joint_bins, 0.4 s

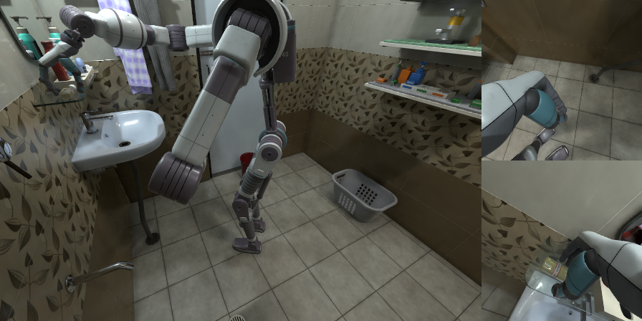R joints 93 2 -77 77 60 -69 38, 727 305 1179, -2 4 -100, 79 61 1, 58, tips 21 19 153, 29 98 154, 6 97 154. L joints 27 52 -77 115 15 -69 157, 341 168 640, 10 -54 -83, -23 -83 51, 0, tips 20 -47 153, 26 -64 155, 9 -55 85. Torso joints 557. Base. Camera -145 913 1417, 20 -78 -59, -97 -25 1

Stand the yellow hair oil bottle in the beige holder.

128 128 128 128 128 128 128 94 128 134 128 128 122 128 128 122 128 128 128 128 128 128 128 128 0 128 128 128 128 128 128 128 128 128 128 128 128 128
